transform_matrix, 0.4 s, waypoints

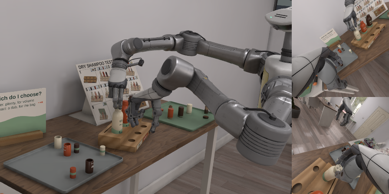R 680 66 1013, 0 1 -100, -15 99 1, 21, tips 16 32 134, 26 68 135, 8 70 135, -11 46 60. L 497 352 1051, 0 0 -100, -94 34 0, 57, tips 13 -14 134, 26 -87 135, 7 -87 135, -11 -43 71. Base. Camera 214 1503 1497, 23 -93 -28, -96 -26 7
right matrix: -0.989 -0.151 -0.004 0.680 -0.151 0.988 0.013 0.066 0.002 0.013 -1.000 1.013; gripper: 0.021; thumb: 0.016 0.032 0.134; index: 0.026 0.068 0.135; middle: 0.008 0.070 0.135; ring: -0.011 0.046 0.060
left matrix: -0.339 -0.941 0.004 0.497 -0.941 0.339 -0.002 0.352 0.000 -0.005 -1.000 1.051; gripper: 0.057; thumb: 0.013 -0.014 0.134; index: 0.026 -0.087 0.135; middle: 0.007 -0.087 0.135; ring: -0.011 -0.043 0.071
base: 0.000 0.000 0.000

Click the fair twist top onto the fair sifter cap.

right matrix: -0.989 -0.151 -0.005 0.680 -0.151 0.988 0.012 0.066 0.003 0.013 -1.000 1.020; gripper: 0.006; thumb: 0.015 0.062 0.123; index: 0.023 0.054 0.130; middle: 0.007 0.055 0.129; ring: -0.011 0.045 0.060
left matrix: -0.339 -0.941 0.004 0.497 -0.941 0.339 -0.001 0.351 0.000 -0.005 -1.000 1.052
